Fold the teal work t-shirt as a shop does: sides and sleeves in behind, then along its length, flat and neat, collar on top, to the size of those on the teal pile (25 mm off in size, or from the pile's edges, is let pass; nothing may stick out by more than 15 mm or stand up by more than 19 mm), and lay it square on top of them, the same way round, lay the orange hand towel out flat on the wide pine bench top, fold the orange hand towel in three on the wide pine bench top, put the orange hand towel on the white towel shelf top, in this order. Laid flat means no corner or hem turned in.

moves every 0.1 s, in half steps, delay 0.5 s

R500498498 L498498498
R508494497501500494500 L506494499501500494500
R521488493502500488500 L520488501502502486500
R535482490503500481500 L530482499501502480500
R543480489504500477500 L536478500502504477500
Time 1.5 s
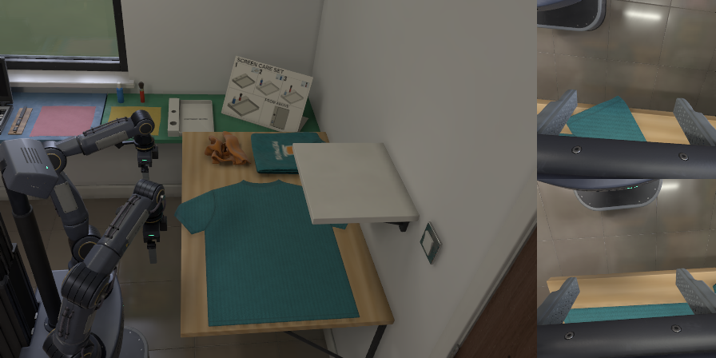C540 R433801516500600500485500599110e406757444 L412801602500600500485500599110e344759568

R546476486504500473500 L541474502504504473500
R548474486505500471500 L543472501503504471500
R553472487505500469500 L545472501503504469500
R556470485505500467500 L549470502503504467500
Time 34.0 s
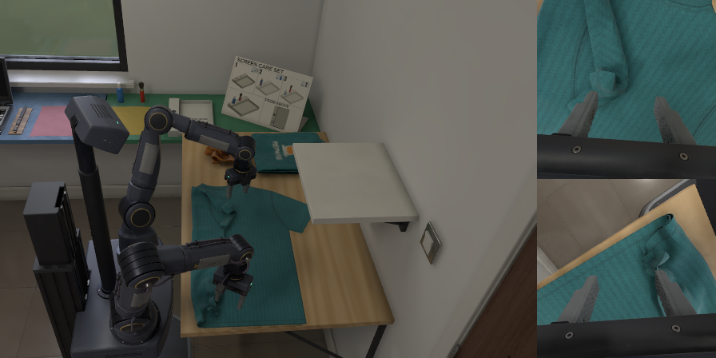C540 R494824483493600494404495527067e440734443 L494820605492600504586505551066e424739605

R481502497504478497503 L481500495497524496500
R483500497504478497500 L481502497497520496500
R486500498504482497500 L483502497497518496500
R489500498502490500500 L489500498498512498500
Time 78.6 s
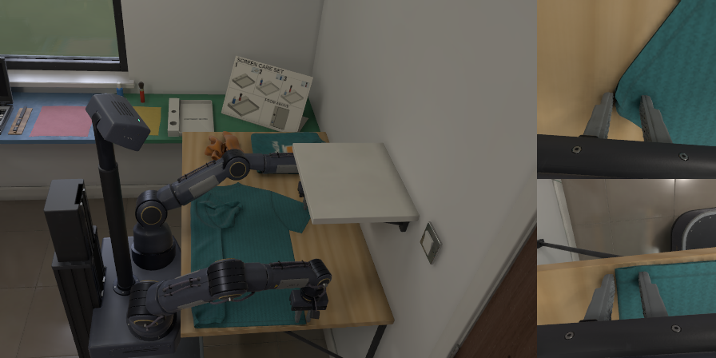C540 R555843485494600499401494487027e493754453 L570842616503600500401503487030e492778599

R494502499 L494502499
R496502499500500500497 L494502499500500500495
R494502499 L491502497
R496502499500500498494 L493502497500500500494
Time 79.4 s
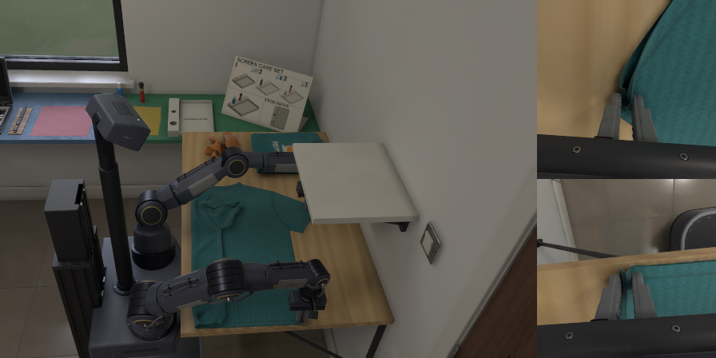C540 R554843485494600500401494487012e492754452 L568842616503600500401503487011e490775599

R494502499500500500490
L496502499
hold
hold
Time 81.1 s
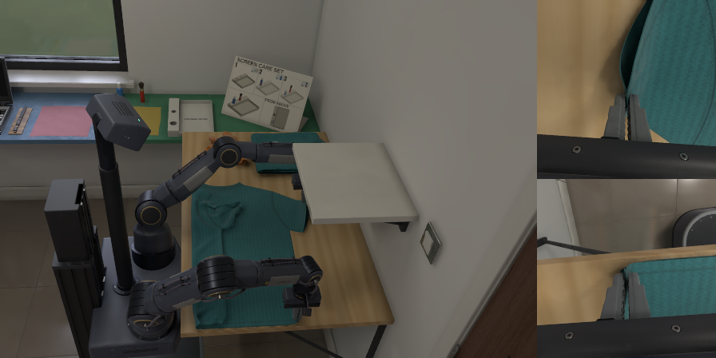C540 R550838484499600500401499487004e486748451 L562830615505600501401505487003e483763599

R484482499 L461452496499500496500
R484484499501500496500 L459454495501500496500
R481486497501500494500 L459458495501500496500e452468506
R481484497501500494500 L456464493
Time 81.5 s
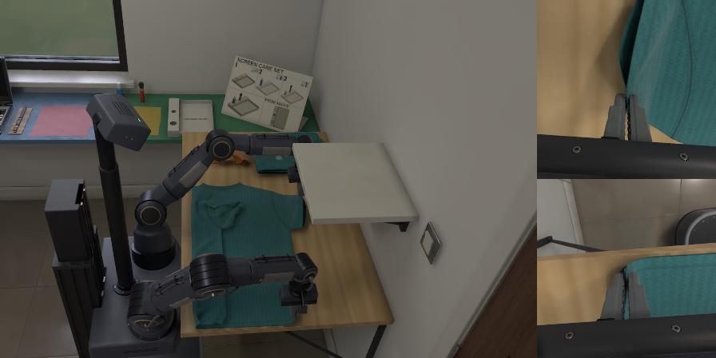C540 R547834484504600501401504487004e481745449 L556820615508600501401508487003e475755599

R481486497501500496500 L455470495500500498500
R481490497499500496500 L454472493499500496500
R481490497499500494500 L454474493
R481492497501500494500 L452476494502500498500
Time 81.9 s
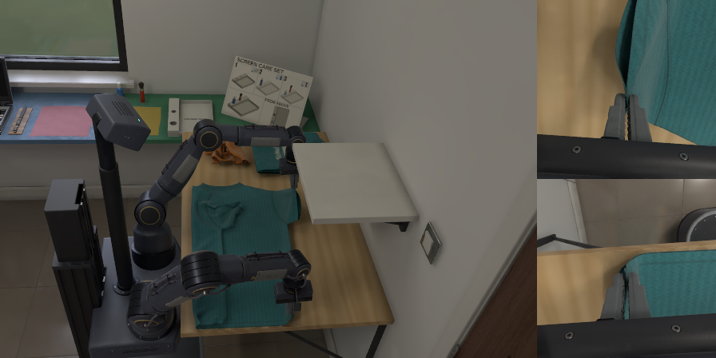C540 R544830483507600501401507487004e475742448 L548810613511599501402511487003e464746600

R481492497 L452480494502500498500
R481492497501500496500 L452482494500500498500
R481494497 L454484493500500498500
R483494497499500496500 L456486493
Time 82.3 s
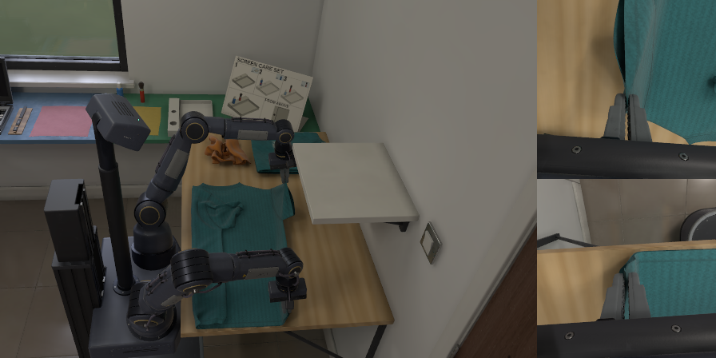C540 R540828483511599501401511487004e470740447 L538804612514599501402514487003e452740600

R483496497499502496500 L459488495500500498500
R486496498501500496500 L461490494
R486496498501500496500 L465492494500500498500
L479496497
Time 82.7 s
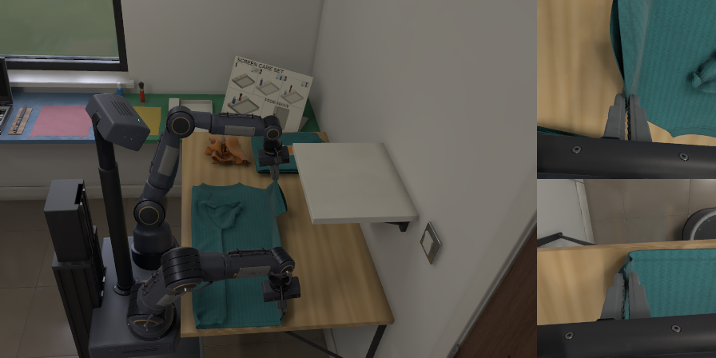C540 R536827482514599502402514487004e465738446 L528800611516599502402516487003e441736600

L492498499
hold
hold
hold
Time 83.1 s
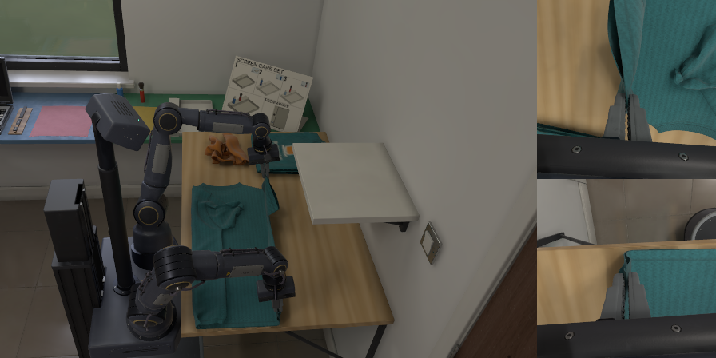C540 R533826482517599502402517487004e460737445 L520798610517599502402517487003e432734600

hold
R502498500 L502498500 B499500500
R504498501 L506498501 B497500500
R508498501 L508498501 B495500500
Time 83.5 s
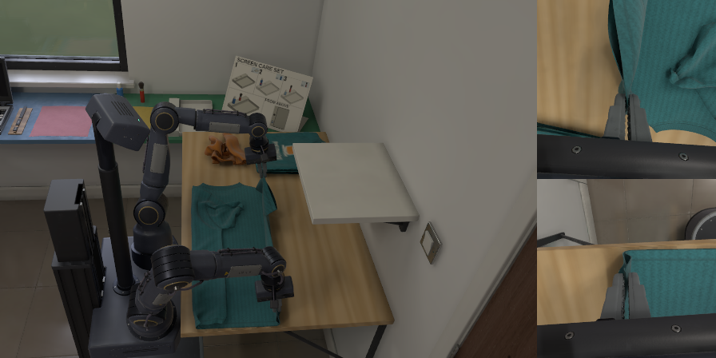C540 R533826482517598502402517488004e460737445 L519798610517599502402517487003e431734600

R510498500 L509498503 B493500500
R514500502 L514500502 B492500500
R519500503 L519500503 B490500500
R523498502 L523498502 B488500500
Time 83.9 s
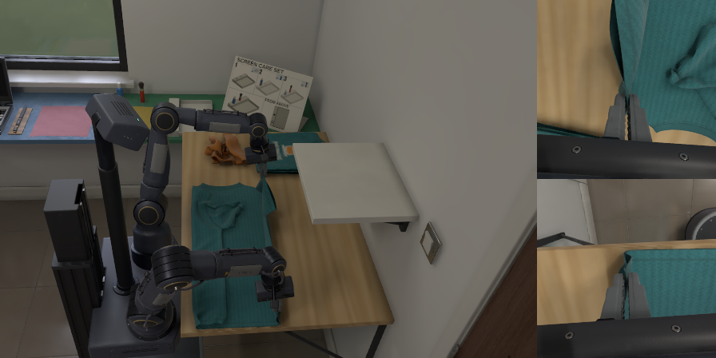C540 R533826482517599502402517488004e460737445 L519798610517599502402517487003e431734600

R523498502 L521498503 B487500500
R523498504 L523498504 B487500500
R527498506 L529500505 B486500500
R529500505 L529498503 B485500500
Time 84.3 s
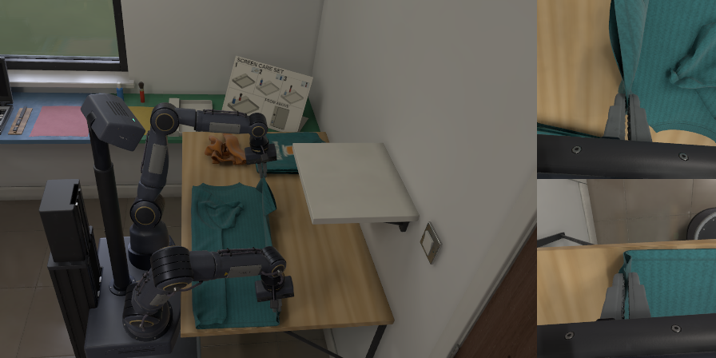C540 R533826482517599502402517488004e460737445 L519798610517599502402517487003e431735600

R529498503 L527498504 B484500500
R531498503 L529498503 B484500500
R529498505 L529498503 B484500499
R529500505 L531500505 B484500499
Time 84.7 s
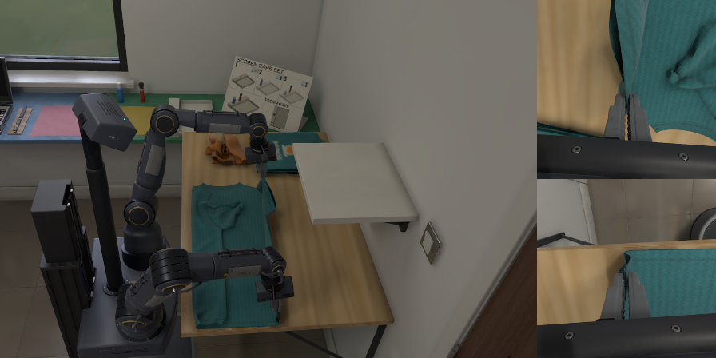C540 R533826482517599502402517488004e459739445 L519798610517599502402517487003e432736599

R527498504 L527498506 B484500500
R527498504 L525498504 B485500500
R527500504 L525500504 B486500500
R525498502 L525498504 B487500500
